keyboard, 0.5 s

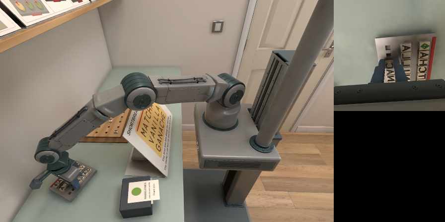R -399 673 356, 0 100 0, -91 0 42, 19. Base. Camera 710, -2 64 77, 100 3 0

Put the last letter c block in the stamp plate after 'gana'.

> f1 z14
